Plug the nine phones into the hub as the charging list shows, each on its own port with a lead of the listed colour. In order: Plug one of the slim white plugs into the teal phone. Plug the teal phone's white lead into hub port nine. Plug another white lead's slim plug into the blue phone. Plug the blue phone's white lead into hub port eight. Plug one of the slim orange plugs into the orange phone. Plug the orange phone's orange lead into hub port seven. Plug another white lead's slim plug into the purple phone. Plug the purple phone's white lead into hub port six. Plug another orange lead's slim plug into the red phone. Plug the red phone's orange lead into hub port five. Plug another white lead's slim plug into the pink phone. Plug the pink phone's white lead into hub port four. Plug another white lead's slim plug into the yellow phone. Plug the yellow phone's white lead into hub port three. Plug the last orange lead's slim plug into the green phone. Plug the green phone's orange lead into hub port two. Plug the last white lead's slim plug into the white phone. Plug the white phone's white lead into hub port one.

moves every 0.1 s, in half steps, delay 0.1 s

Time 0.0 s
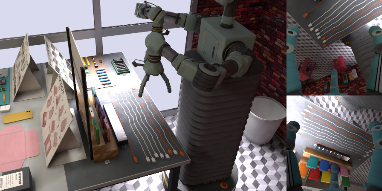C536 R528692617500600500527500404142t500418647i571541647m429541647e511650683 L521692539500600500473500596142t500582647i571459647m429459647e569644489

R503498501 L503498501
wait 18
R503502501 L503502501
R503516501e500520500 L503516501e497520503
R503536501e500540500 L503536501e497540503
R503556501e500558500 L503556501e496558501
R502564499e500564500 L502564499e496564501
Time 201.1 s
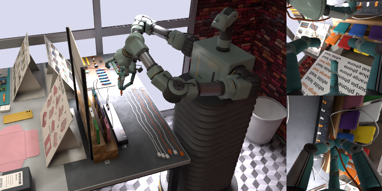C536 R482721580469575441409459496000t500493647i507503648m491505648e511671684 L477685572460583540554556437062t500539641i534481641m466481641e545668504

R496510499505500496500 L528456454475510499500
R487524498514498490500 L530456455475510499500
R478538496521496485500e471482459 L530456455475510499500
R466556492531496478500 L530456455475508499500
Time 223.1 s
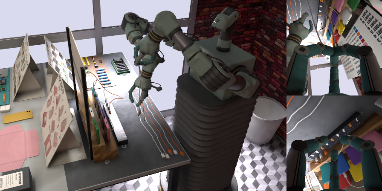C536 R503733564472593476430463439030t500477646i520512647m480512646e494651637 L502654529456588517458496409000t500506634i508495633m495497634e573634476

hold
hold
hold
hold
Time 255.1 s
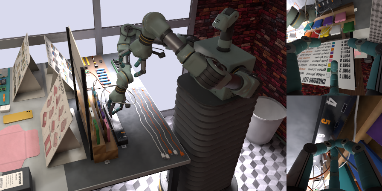C536 R468756570468594493407467482002t500494646i507506647m491506647e490667636 L496655520465593513544529415062t500539640i534481641m466481640e569635481

hold
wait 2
R506514505
R506510505t500499499i495495496m506496496
R506506505t500490501i505501499m496501499
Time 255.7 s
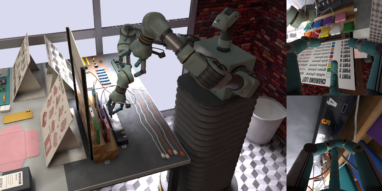C536 R468756570468594493407467482002t500495645i507506647m491507647e490668636 L496656520465593513544529415062t500539640i534481641m466481640e569635481

R506502505t500483501i512505500m490505500
R505498503t500483502i513505501m489505501
R505494503t500490500i514505501m489505501
R509486503t500497500i506502500m491504501
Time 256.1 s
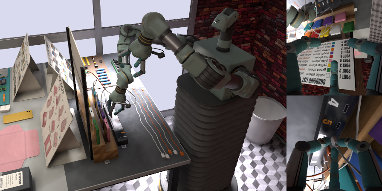C536 R469757570469595493407468482021t500480646i515510646m485509646e490668636 L496656520465593513544529415062t500539640i534481641m466481640e569635481

R518480505i501501500m492503501
R533466506i499500500
R547454509500502500500t500495500i503502500m490504500
R550446520502506499500t500486500i511506500m483508499
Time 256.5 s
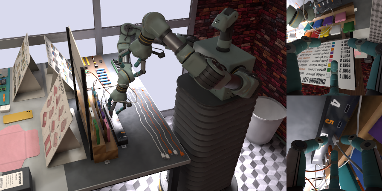C536 R471755571469595493407468482033t500477646i521512646m478513647e490666637 L496656520465593513544529415062t500539640i534481641m466481640e569635481

R546444534501512497500t500480500i517510500m484510499
R532450549501520496500m490506500e514470538
R514458560501528496500m497503501e513486550
R502466566500534494500e513496557
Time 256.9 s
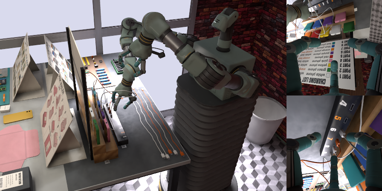C536 R478746576470595496405469489070t500457647i536521647m461522646e493659643 L496655520465593513544529415062t500539640i534481641m466481640e569635481

R495470571500536494500m501500500
R493472571500536494500
R493472571500534494500e519498555
R493472567501534496500e518508557
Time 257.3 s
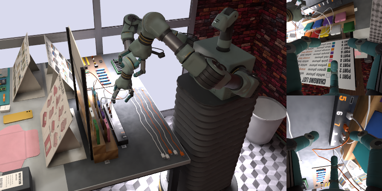C536 R477742586472596500404472505072t500456646i538522646m462522647e495658651 L496656521465593513544529415062t500539640i534481641m466481640e569635481

R494474562501532496500
R496478549501524496500
R497484537501518497500
R500490521
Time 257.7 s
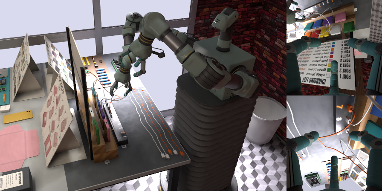C536 R476738596475597505406475521072t500456646i538522646m462522646e498658660 L496656521465593513544529415062t500539640i534481641m466481640e569635481

hold
hold
hold
hold
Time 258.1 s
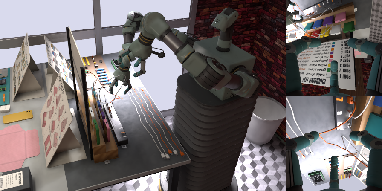C536 R475737599476597506406476525072t500456646i538522646m462522646e499658662 L496656520465593513544529415062t500539640i534481641m466481640e569635480

hold
hold
hold
hold
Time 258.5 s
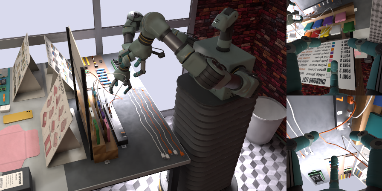C536 R475737599476597506406476525072t500456646i538522646m462522646e499658662 L496656521465593513544529415062t500539640i534481641m466481640e569635480

hold
hold
hold
R505494503500504500500
R507492508500510500500
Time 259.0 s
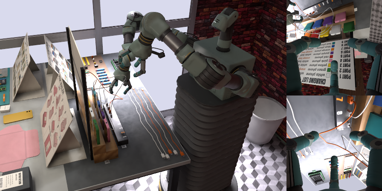C536 R475737599476597506406476525072t500456646i538522646m462522646e499658662 L496656521465593513544529415062t500539640i534481641m466481640e569635480

R512490519500520500500
R518486530501528502500
R522484537501536502500
R525482540503540501500
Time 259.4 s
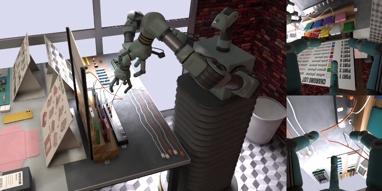C536 R476736602477597508409475533072t500456646i538522646m462522646e500657663 L496656520465593513544529415062t500539640i534481641m466481640e569635480

R526482542503542501500
R526480542503542501500
R526480542503542501500
R526480542501542502500
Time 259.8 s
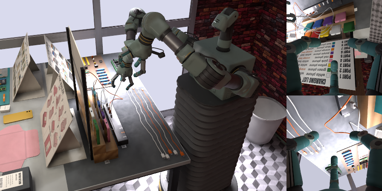C536 R480734609479597515420474554072t500456646i538522646m462522646e503654667 L496656521465593513544529415062t500539640i534481641m466481640e569635480

R524480543503542501500
R523480541501542502500
R523482541503540501500
R523484539503538501500e520458504
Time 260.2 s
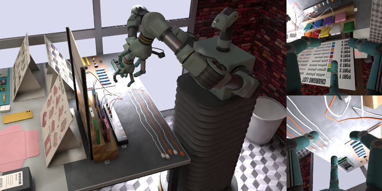C536 R484731616482596520435473571072t500456646i538522646m462522646e506651671 L496656521465593513544529415062t500539640i534481641m466481640e569635480

R518486532502530499500e520452496
R511486524500522500500e517456495
Re510476497
R504492507500506500500
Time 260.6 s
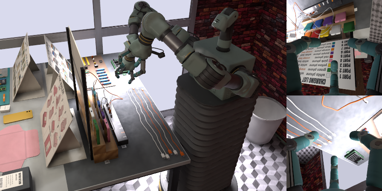C536 R486729621485596523447473581072t500456646i538522646m462522646e510645672 L496656520465593513544529415062t500539640i534481641m466481640e569635480

R503496501
hold
hold
hold
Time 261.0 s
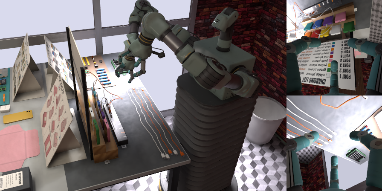C536 R486729622486596523449473582072t500456646i538522646m462522646e510644671 L496656521465593513544529415062t500539640i534481641m466481640e569635480

hold
R506494498501496502500t500504500i497498500m503498500e496508499 L508506504500502500500t500498499i497502495m504502495
R507492496501492502500t500512500i490494500m510494500e496512501 L511516509498504501500t500490494i490506492m511506492
R506486492501480502500t500512500i490494500m510494500e495518506 L516534518497508497500t500488493i490506493
R502480487500468500500t500512500i490494500m510494500e495528510 L523552526496512495500t500491494i491505496m509505496
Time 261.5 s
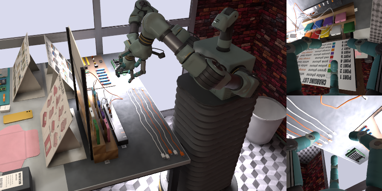C536 R486729622485596523447473581065t500460647i535520647m465520647e510645672 L496657521465593513544528415053t500536639i530483637m471483636e569636480

R499470482500454500500t500511500i490494500m510494500e496532516 L531578539493516492500i492505498m509505499
R497464478499446498500t500502499i497499499m503499499e495540518 L540598548493520492500t500498499i495503499m505503500
R497460476502438499500t500505499i493496498m507496498e496534516 L545618557491524490500t500497500i495503500m504503500
R497458476502434499500t500503500i496498500m504498500e500522513 L551628564490528488500t500495500i496502500m504502500
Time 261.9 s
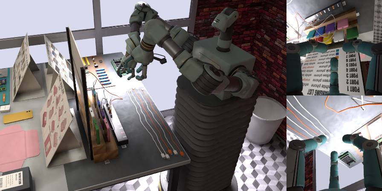C536 R486725619481596519432473568038t500474646i524514646m476514646e509649674 L500668527469594513538524411031t500526633i519489632m481489633e567641478

R496458474500434500500t500503500i497498500m503498500 L554636567490530486500t500495500i496502500
R496458474499434498500t500501501i500500501m500500501 L555638569490530486500t500495500
R496458474499434498500t500501500i498499500m501499500 L555640571490530486500t500496500m501501500
R494458475499432498500t500505499i494496498m506497498 L555640571490530486500t500500499m502501499
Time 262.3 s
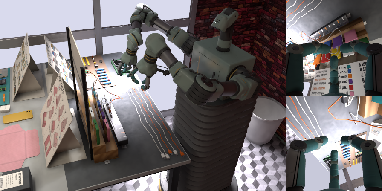C536 R485719615476596511412473539032t500476646i521512646m479512646e510652677 L508689537477597511525517405022t500521633i515491632m485491633e562653477

R494458475499432498500t500501500i499499500m501499500 L555640571490530486500t500498498i496502498m504503497
R494458475500432500500t500504498i496497498m505497498 L555640571490530486500t500499499i499501499m501501499
R496458474500432500500t500498501i503502502m498501502 L553640569490530486500t500497499i497502498m503502498
R496458474500432500500m498501501 L555640571490530486500t500496498i495503497m504502497
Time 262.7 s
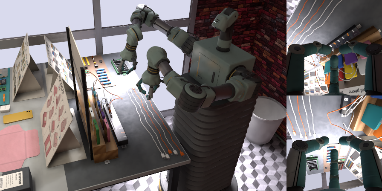C536 R483712610474597501403474500024t500480645i517510645m483510645e511654679 L517714549487599507508508401016t500518631i513493631m487493631e554668483

R496458472499432498500 L553638571490530486500t500499501i502499501m498499501
R494458473499432498500i501501500 L553638569490530486500i503498502
R494458473499434498500 L544636560492528488500
R494458475500436500500 L531634547493524490500m498499502
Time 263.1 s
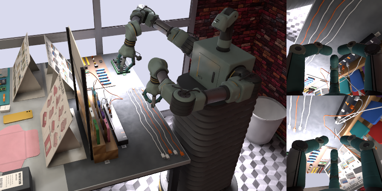C536 R482707606476597493408475469029t500477647i520512647m481511646e511654679 L524734559495600503494503400015t500516632i513493631m487493631e549677491

R497462476500440500500 L515620529
R498468480500448500500 L502602514497508497500
R499474484500462500500 L495576504
R501480489500474500500 L494550500
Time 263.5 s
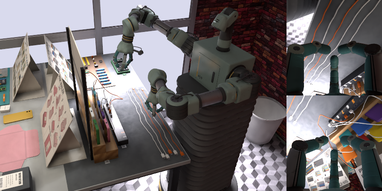C536 R481701602481597485424476440030t500477647i520512646m480511646e510654678 L527754565500600500484500401018t500517632i514492632m485492633e547689498

R500488494 L496526499
R501494497500492500500 L499512498
hold
R504496499
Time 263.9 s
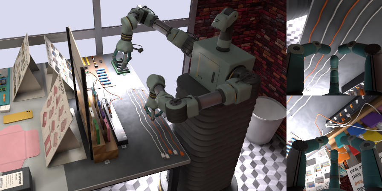C536 R481699601483597483431476432030t500477647i520512646m480511646e510654678 L526761565500600500483500401018t500517632i514492632m485492633e547694499

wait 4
L501496497
hold
hold
hold
L504504499
L504514501500498500500
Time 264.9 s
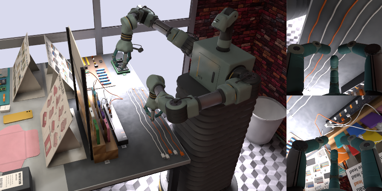C536 R481699601483597483431476432030t500477647i520512646m480511646e510654678 L526761565500600500483500401018t500517632i514492632m485492633e547694498

L504530501500494500500
L504544501500492500500
L504550501500492500500
L506550498
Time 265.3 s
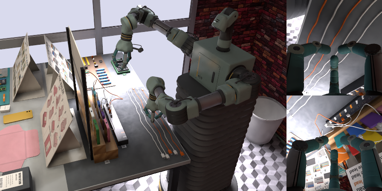C536 R481699601483597483431476432030t500477647i520512646m480511646e510654678 L526766565500600500486500401018t500517632i514492632m485492633e548698499

L504542499
L504532499
hold
hold
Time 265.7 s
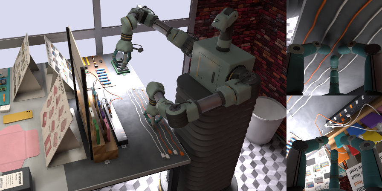C536 R481699601483597483431476432030t500477647i520512646m480511646e510654678 L527773565500600500488500401018t500517632i514492632m485492633e548702499

hold
hold
Lt500495500i496502500m505503500
hold
Lt500495500i496502500
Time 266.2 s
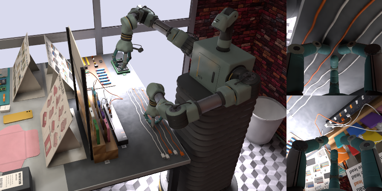C536 R481699601483597483431476432030t500477647i520512646m480511646e510654678 L527774565500600500488500401016t500516632i514492632m486492633e549703499

Lt500496500i496502500m505502500
Lt500496500i496502500m505502500
Lt500496500i496503500m505502500
Lt500496500i496503500m504503500
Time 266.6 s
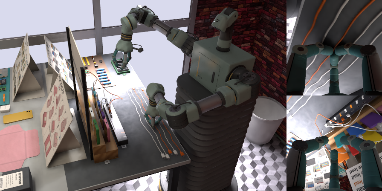C536 R481699601483597483431476432030t500477647i520512646m480511646e510654678 L527774565500600500488500401002t500509632i509495633m493496633e549703499

Lt500495500i496503500m505503500
Lt500494499i495503499m505503499
Lt500497498i496502497m504502497
Lt500493495i491505493m509505493
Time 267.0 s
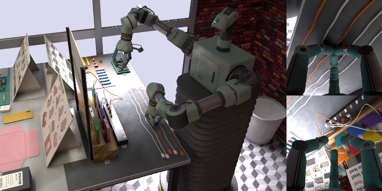C536 R481699601483597483431476432030t500477647i520512646m480511646e510654678 L527773565500600500488500401000t500507635i508496635m494496635e549703499

Lt500490492i487508489m513508489
Li486508489m514508488
hold
hold
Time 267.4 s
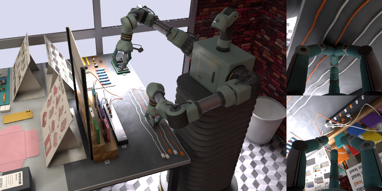C536 R481699601483597483431476432030t500477647i520512646m480511646e510654678 L527773565500600500488500401000t500506634i507496634m494497634e549703499

L502492499t500490493
L503482497
L507462487501502504500
L511442476502504506500
L518420457503506510500
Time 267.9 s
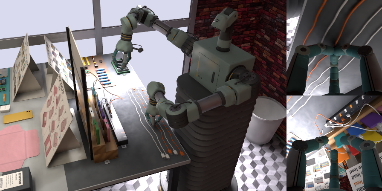C536 R481699601483597483431476432030t500477647i520512646m480511646e510654678 L527769564499600500487500401000t500506634i507496634m494497634e549700497

L525404440504510511500
L529386426505512515500
L533376419505514515500
L536368414503514518500
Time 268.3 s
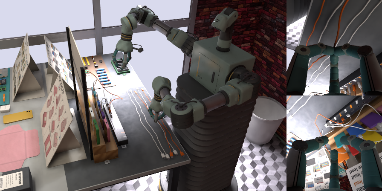C536 R481699601483597483431476432030t500477647i520512646m480511646e510654678 L530755555492600503482501402000t500506634i507496634m494497634e551692488

L536366414503514518500
L534364420503514518500
L531366430505514515500
L525366444505512515500
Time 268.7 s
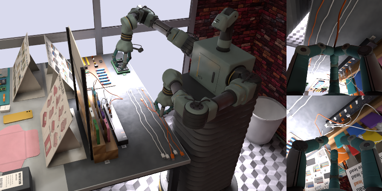C536 R481699601483597483431476432030t500477647i520512646m480511646e510654678 L535732541482598506474502404000t500506634i507496634m494497634e564674469

L521368458504510513500
L516368470502508514500
L512368477502508512500
L509374487502506512500
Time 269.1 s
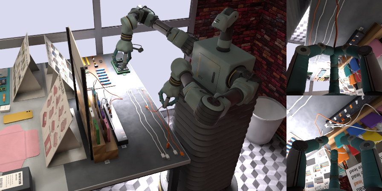C536 R481699601483597483431476432030t500477647i520512646m480511646e510654678 L537714535475597509469501405000t500506634i507496634m494497634e571665464

L505384496504506511500
L502396506503504510500
L498404515502504508500
L494410523500504506500
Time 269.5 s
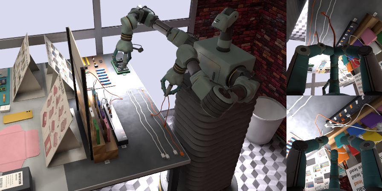C536 R481699601483597483431476432030t500477647i520512646m480511646e510654678 L537696535470595511466501406000t500506634i507496634m494497634e576654463

L491412526500504508500
L484414522500504508500
L476414516500504508500
L461416504502504508500
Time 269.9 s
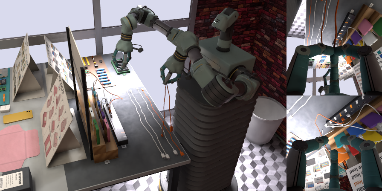C536 R481699601483597483431476432030t500477647i520512646m480511646e510654678 L535682539467594512464499407000t500506634i507496634m494497634e576645467

L450416493502504508500
R508500491 L438420482500504508500
R514502483 L432424475500504508500
R525508467499502503500 L429426472501504510500
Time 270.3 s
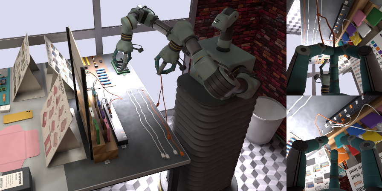C536 R481699601483597483431476432030t500477647i520512646m480511646e510654678 L526669538464592514462499407000t500506634i507496634m494497634e577638470

R537514449497502503500 L429426472501504510500
R552520425495504506500 L428426470501504510500
R565526407495504506500 L428426470501504510500
R575538391494504506500 L431430473501504510500
